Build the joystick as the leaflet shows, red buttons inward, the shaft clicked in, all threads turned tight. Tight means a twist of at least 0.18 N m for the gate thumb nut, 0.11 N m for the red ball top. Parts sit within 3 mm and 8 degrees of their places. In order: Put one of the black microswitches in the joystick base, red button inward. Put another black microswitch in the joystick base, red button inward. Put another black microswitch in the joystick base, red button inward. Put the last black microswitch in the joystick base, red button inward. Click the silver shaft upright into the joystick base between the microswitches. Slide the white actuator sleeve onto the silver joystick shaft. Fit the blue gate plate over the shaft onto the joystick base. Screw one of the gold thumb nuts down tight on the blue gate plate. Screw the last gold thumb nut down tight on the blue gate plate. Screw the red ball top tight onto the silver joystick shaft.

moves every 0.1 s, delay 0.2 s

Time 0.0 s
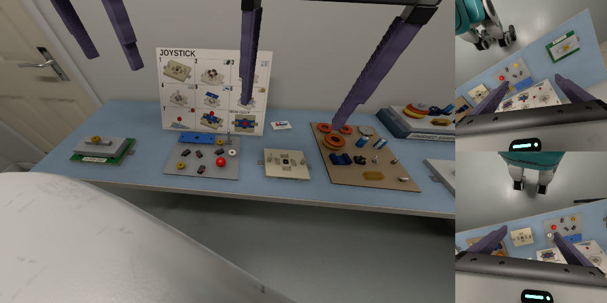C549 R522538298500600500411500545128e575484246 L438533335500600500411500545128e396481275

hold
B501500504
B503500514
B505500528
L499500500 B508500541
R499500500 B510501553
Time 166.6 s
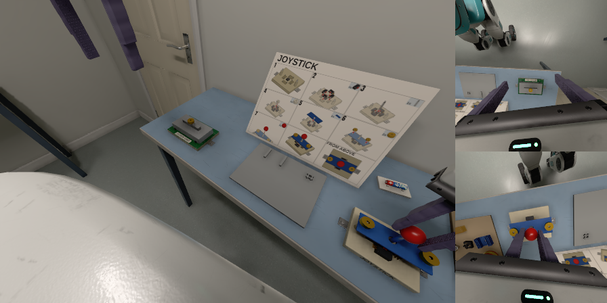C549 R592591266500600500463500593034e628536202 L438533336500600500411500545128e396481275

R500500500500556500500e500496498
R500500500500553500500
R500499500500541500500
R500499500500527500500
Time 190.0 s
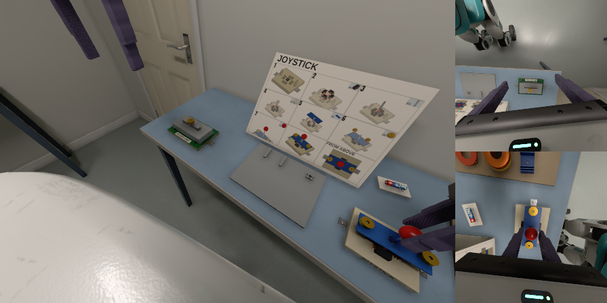C549 R592591266500600500453500412041e628538202 L438533336500600500411500545128e396482276

R500500500501445500500
R500500500500445500500
R500500500500445500500
R500500500500445500500
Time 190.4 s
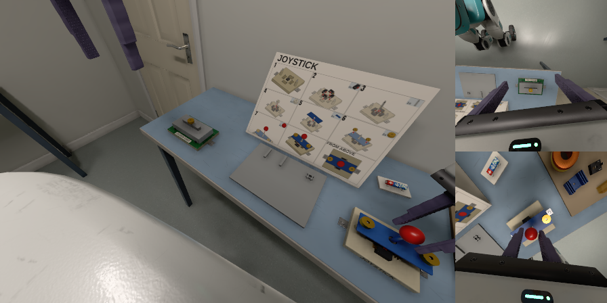C549 R592590266500600500534500406041e628538202 L438533336500600500411500545128e396482276

R500500500500445500500
R500500500500444500500e501498498
R500500500500446500500
R500500500500455500500
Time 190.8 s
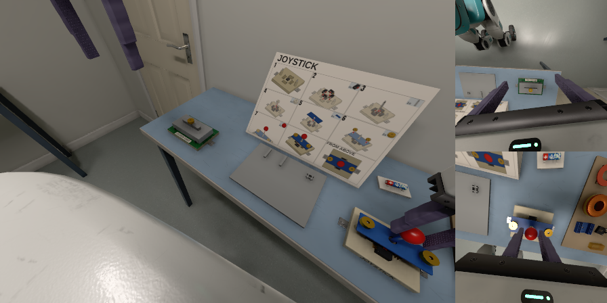C549 R592590266500600500593500462041e628538202 L438533336500600500411500545128e396482276

R500500500500466500500
R501500500500482500500
R500500500500494500500
R500500500
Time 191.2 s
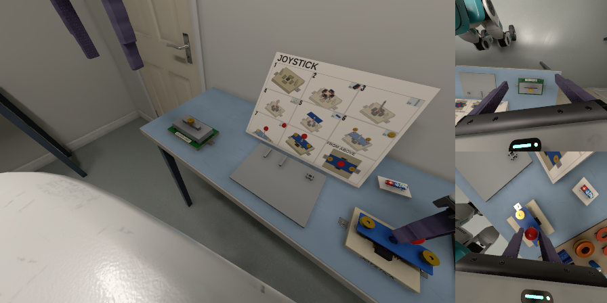C549 R592590266500600500598500522041e628539202 L438533336500600500411500545128e396482275

hold
R500500500500501500497
hold
hold
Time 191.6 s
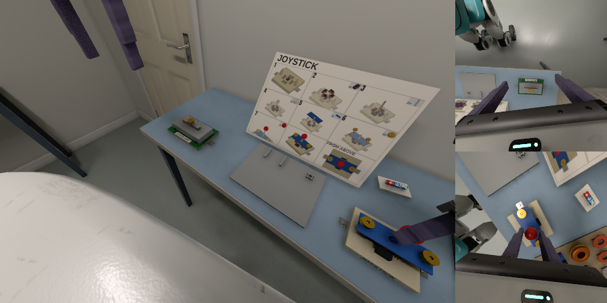C549 R592590266500600500597500524041e628539202 L438533336500600500411500545128e396482276

hold
R500500500500500500497
hold
R500500500500500500497
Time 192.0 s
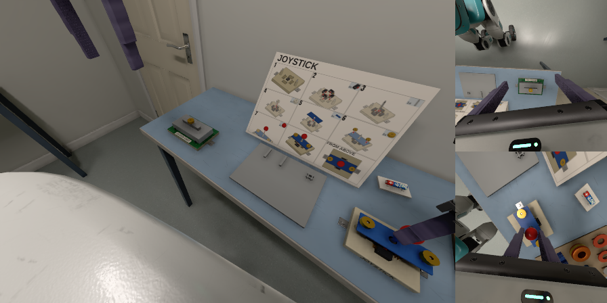C549 R592590266500600500597500523035e628539202 L438533336500600500411500545128e396482276

hold
hold
R500500500500506500496
R500500500500515500509
R500500500500532500500
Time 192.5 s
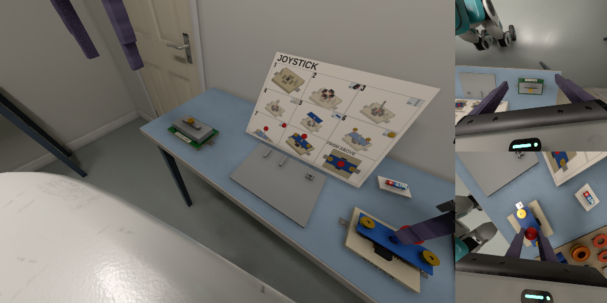C549 R592590266500600500598500520034e628539202 L438533336500600500411500545128e396482276

R500500500500547500500
R500500500500553500500e500497500
R500500500500555500500
R500500500500556500500
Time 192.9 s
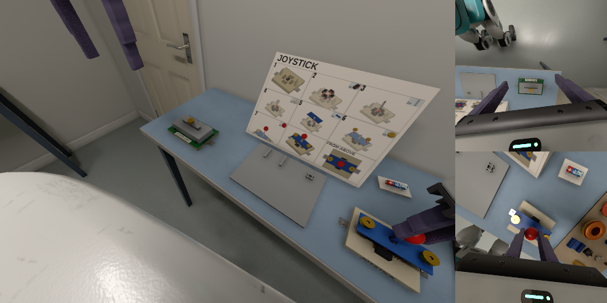C549 R592590266500600500591500459034e628539202 L438533336500600500411500545128e396482276

R500500500500555500500
R500500500500555500500e500498500
R500500500500556500500
R500500500500556500500
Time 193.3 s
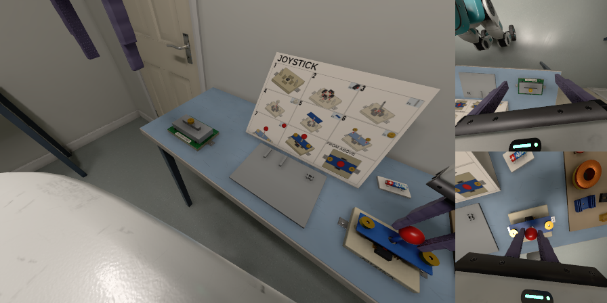C549 R592591266500600500531500405034e628538202 L438533336500600500411500545128e396482276

R500500500500555500500
R500500500500555500500e501496499
R500500500500555500500
R500500500500555500500
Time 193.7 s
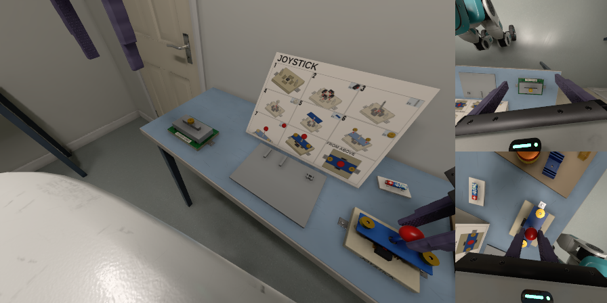C549 R592591266500600500450500414034e628537202 L438533336500600500411500545128e396482276

R500500500500555500500
R500500500499556500500
R500499500499556500500e501497501
R500499500500555500500
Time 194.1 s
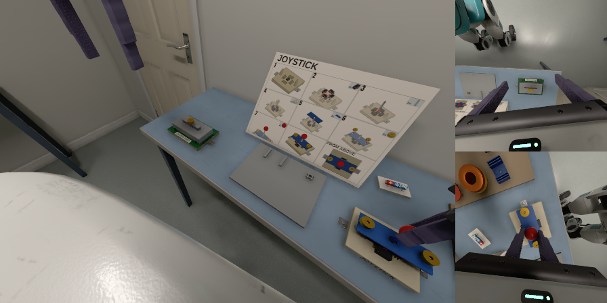C549 R592591266500600500402500479034e628537202 L438533336500600500411500545128e396482276

R500499500500555500500
R500500500500555500500
R500500500500555500500e500497499 Le500501500
R500500500500556500500
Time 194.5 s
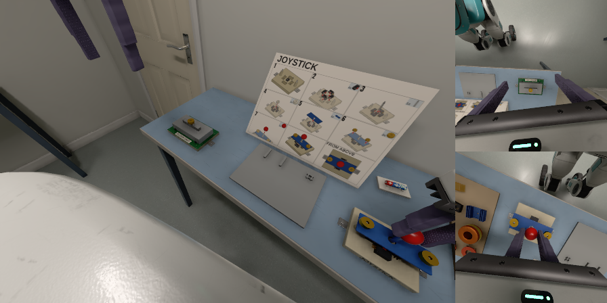C549 R592591266500600500419500559034e628537202 L438533336500600500411500545128e396482276

R500500500500553500500
R500500500500539500500
R500500500500522500500
R500500500500510500500
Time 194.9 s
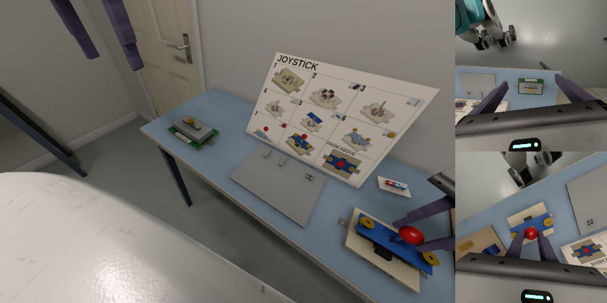C549 R592591266500600500479500598034e628536202 L438533336500600500411500545128e396482276

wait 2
R500500500500500500490
hold
R500500500500502500500
R500500500500504500500
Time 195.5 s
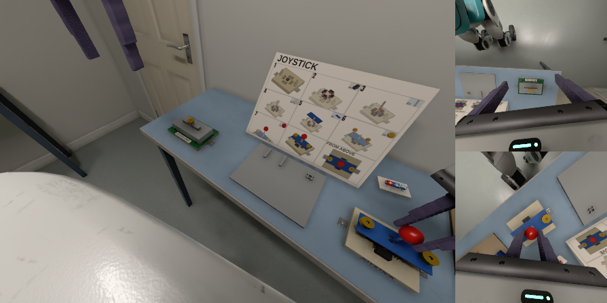C549 R592591266500600500488500599034e628536202 L438533336500600500411500545128e396482276

R500500500500510500500
R500500500500515500500
R500500500500513500500
R500500500500507500500
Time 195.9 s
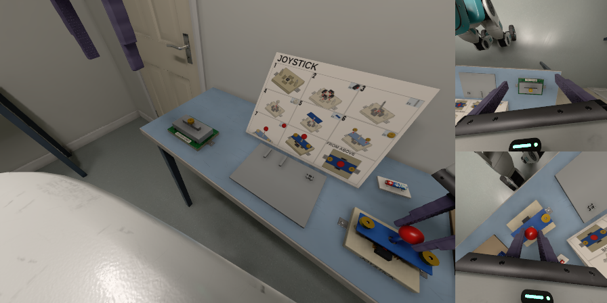C549 R592591266500600500498500600033e628536202 L438533336500600500411500545128e396482276

R500500500500503500500
hold
hold
hold
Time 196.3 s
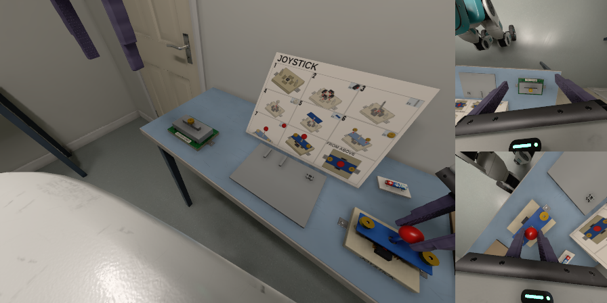C549 R592591266500600500507500600033e628536202 L438533336500600500411500545128e396482276

R500500500500501500500
R500500500500502500500
R500500500500505500500
R500500500500511500500
R500500500500515500500e500497499
R500500500500513500500
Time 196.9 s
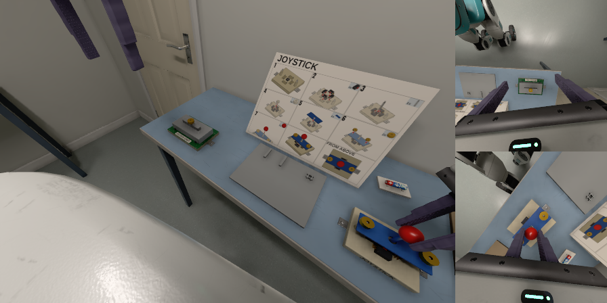C549 R592591266500600500512500599033e628536202 L438533336500600500411500545128e396482276

R500500500500507500500
R500500500500503500500
hold
hold
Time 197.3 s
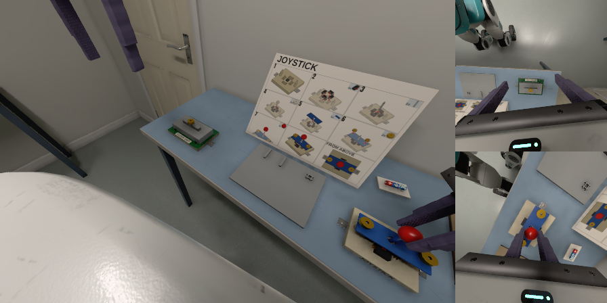C549 R592591266500600500526500596033e628536202 L438534336500600500411500545128e396482276

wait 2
R500500500500502500500
R500500500500505500500
R500500500500511500500
R500500500500515500500
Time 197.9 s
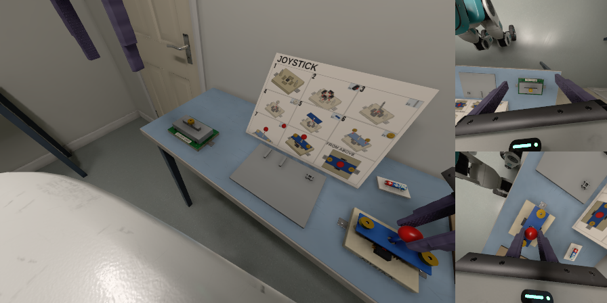C549 R592591266500600500529500596033e628536202 L438534336500600500411500545128e396482276

R500500500500512500500
R500500500500508500500
hold
hold
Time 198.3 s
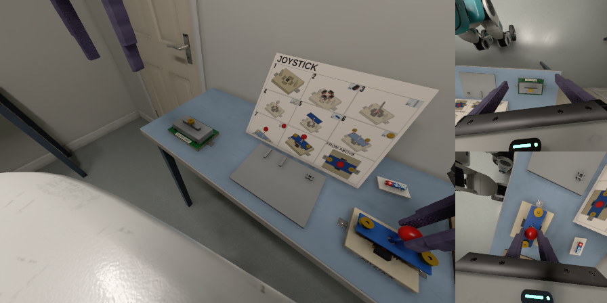C549 R592591266500600500544500590033e628536202 L438534336500600500411500545128e396482276

R500500500500501500509
hold
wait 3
R500499500
R500498500500499500500
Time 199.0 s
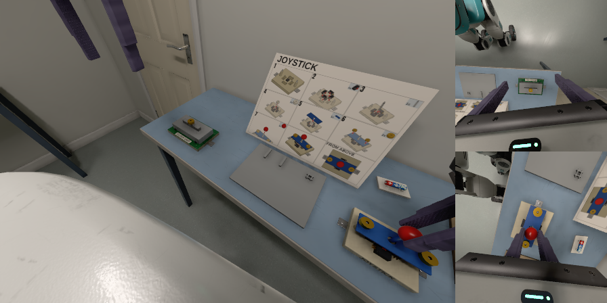C549 R592591266500600500545500589033e628536202 L438534336500600500411500545128e396482276

R500496500500498500500
R500496500500498500500
R500497500500499500509
hold
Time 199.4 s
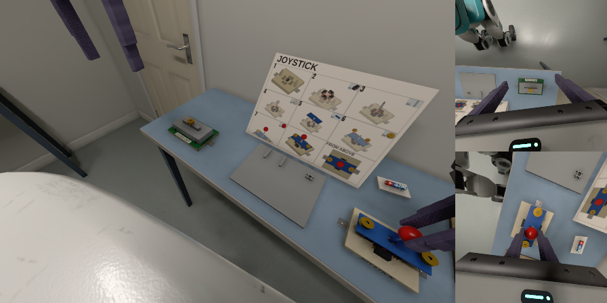C549 R592590266500600500544500590034e628536202 L438534336500600500411500545128e396482276

hold
hold
R500499500500500500512
hold
hold
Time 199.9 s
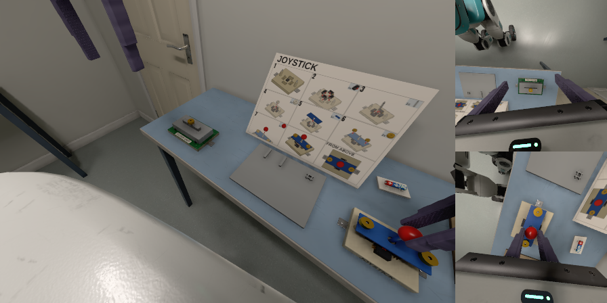C549 R592590266500600500543500590043e628536202 L438534336500600500411500545128e396482276

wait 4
R500499500500500500514
R500494500
R500486500
R500475500
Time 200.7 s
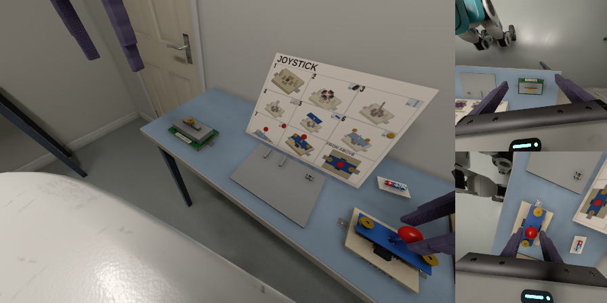C549 R592589266500600500543500590046e628535202 L438534336500600500411500545128e396482276

R499467500
R499466500e498483505
R500471500e498483503
R500480500e498486502
